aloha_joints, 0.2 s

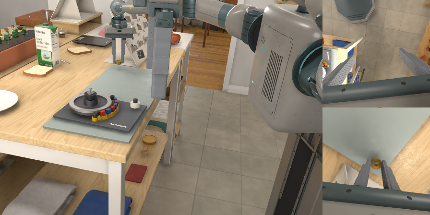R joints 88 75 -94 68 -88 84 -105, 549 -719 51, 1 0 -100, 99 15 0, 29. L joints 132 48 -100 116 124 -97 67, 459 241 353, 0 0 -100, 0 100 0, 128. Torso joints 713. Base. Camera 514 784 565, -12 -88 -45, -99 9 7
[2.308, 0.845, -1.752, 2.026, 2.169, -1.699, 1.177, 1.00, 1.542, 1.302, -1.639, 1.181, -1.543, 1.471, -1.839, 0.23, 0.713, 0.000, 0.000, 0.000]

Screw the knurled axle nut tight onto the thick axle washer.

[2.308, 0.845, -1.752, 2.025, 2.169, -1.699, 1.176, 1.00, 1.578, 1.293, -1.618, 1.361, -1.561, 1.526, -1.926, 0.00, 0.713, 0.000, 0.000, 0.000]
